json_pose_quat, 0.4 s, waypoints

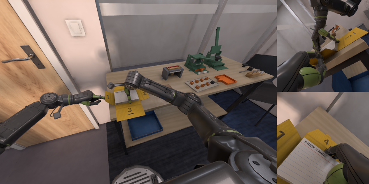R 536 -76 814, 2 1 -100, 100 -1 2, 96, tips 14 -13 122, 21 106 124, 4 105 124, -12 104 122, -28 102 104. L 529 115 797, 10 -52 -85, -16 83 -53, 0, tips 33 -78 94, 28 -109 122, 6 -40 64, -10 -38 58, -22 -37 55. Base. Camera 101 -22 1244, 71 -20 -68, -27 -96 0
{"right": {"position": [0.536, -0.076, 0.814], "rotation": [0.004, 0.709, 0.705, 0.010], "gripper": 0.096, "thumb": [0.014, -0.013, 0.122], "index": [0.021, 0.106, 0.124], "middle": [0.004, 0.105, 0.124], "ring": [-0.012, 0.104, 0.122], "little": [-0.028, 0.102, 0.104]}, "left": {"position": [0.529, 0.115, 0.797], "rotation": [0.025, -0.092, 0.957, -0.275], "gripper": 0.000, "thumb": [0.033, -0.078, 0.094], "index": [0.028, -0.109, 0.122], "middle": [0.006, -0.040, 0.064], "ring": [-0.010, -0.038, 0.058], "little": [-0.022, -0.037, 0.055]}, "base": [0.000, 0.000, 0.000]}

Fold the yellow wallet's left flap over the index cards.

{"right": {"position": [0.536, -0.076, 0.808], "rotation": [-0.001, 0.709, 0.705, 0.002], "gripper": 0.089, "thumb": [0.014, 0.011, 0.127], "index": [0.021, 0.090, 0.128], "middle": [0.004, 0.103, 0.125], "ring": [-0.012, 0.096, 0.123], "little": [-0.028, 0.101, 0.104]}, "left": {"position": [0.507, 0.089, 0.831], "rotation": [0.031, -0.184, 0.967, -0.176], "gripper": 0.001, "index": [0.029, -0.110, 0.121]}}
